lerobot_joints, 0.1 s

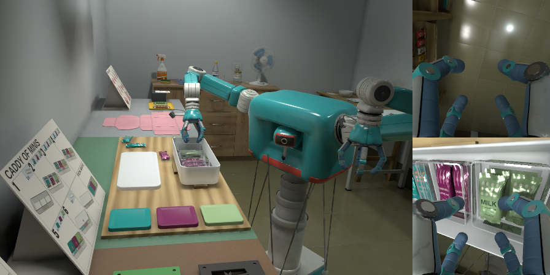R joints 93 92 -77 129 108 -59 -141, 408 -245 887, 20 38 -90, -92 -24 -30, 57, tips 0 -36 123, 35 0 123, 0 35 123, -35 0 123. L joints 96 110 -64 116 -63 104 -116, 335 443 990, 0 0 -100, -85 -52 0, 57, tips 0 35 123, 35 0 123, 0 -35 123, -35 0 123. Torso joints 284. Base. Camera 1209 865 1323, -59 -75 -30, -80 60 5
{"right_j1.pos": 92.8, "right_j2.pos": 91.5, "right_j3.pos": -76.6, "right_j4.pos": 129.4, "right_j5.pos": 107.5, "right_j6.pos": -58.8, "right_j7.pos": -140.6, "right_grip.pos": 45, "right_thumb_x.pos": 0.0, "right_thumb_y.pos": -35.5, "right_thumb_z.pos": 123.1, "right_index_x.pos": 35.1, "right_index_y.pos": 0.0, "right_index_z.pos": 123.1, "right_middle_x.pos": 0.0, "right_middle_y.pos": 34.9, "right_middle_z.pos": 123.4, "right_ring_x.pos": -34.9, "right_ring_y.pos": 0.0, "right_ring_z.pos": 123.0, "left_j1.pos": 95.7, "left_j2.pos": 109.8, "left_j3.pos": -64.5, "left_j4.pos": 116.2, "left_j5.pos": -62.6, "left_j6.pos": 103.9, "left_j7.pos": -115.8, "left_grip.pos": 45, "left_thumb_x.pos": 0.0, "left_thumb_y.pos": 34.9, "left_thumb_z.pos": 123.1, "left_index_x.pos": 35.0, "left_index_y.pos": 0.0, "left_index_z.pos": 123.0, "left_middle_x.pos": 0.0, "left_middle_y.pos": -35.1, "left_middle_z.pos": 122.9, "left_ring_x.pos": -35.3, "left_ring_y.pos": 0.0, "left_ring_z.pos": 123.4, "t1.pos": 284.1, "forward.pos": 0.0, "left.pos": 0.0, "turn_left.pos": 0.0}

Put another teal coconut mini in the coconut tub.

{"right_j1.pos": 94.1, "right_j2.pos": 92.5, "right_j3.pos": -76.0, "right_j4.pos": 126.3, "right_j5.pos": 110.6, "right_j6.pos": -62.2, "right_j7.pos": -134.0, "right_grip.pos": 65, "right_thumb_x.pos": 0.0, "right_thumb_y.pos": -47.9, "right_thumb_z.pos": 123.0, "right_index_x.pos": 47.7, "right_index_y.pos": 0.0, "right_index_z.pos": 123.1, "right_middle_x.pos": 0.0, "right_middle_y.pos": 47.5, "right_middle_z.pos": 123.4, "right_ring_x.pos": -47.5, "right_ring_y.pos": 0.0, "right_ring_z.pos": 123.0, "left_j1.pos": 95.7, "left_j2.pos": 109.8, "left_j3.pos": -64.5, "left_j4.pos": 116.2, "left_j5.pos": -62.6, "left_j6.pos": 103.9, "left_j7.pos": -115.8, "left_grip.pos": 45, "left_thumb_x.pos": 0.0, "left_thumb_y.pos": 34.4, "left_thumb_z.pos": 123.1, "left_index_x.pos": 35.1, "left_index_y.pos": 0.0, "left_index_z.pos": 123.0, "left_middle_x.pos": 0.0, "left_middle_y.pos": -35.5, "left_middle_z.pos": 123.7, "left_ring_x.pos": -34.9, "left_ring_y.pos": 0.0, "left_ring_z.pos": 123.3, "t1.pos": 284.2, "forward.pos": 0.0, "left.pos": 0.0, "turn_left.pos": 0.0}
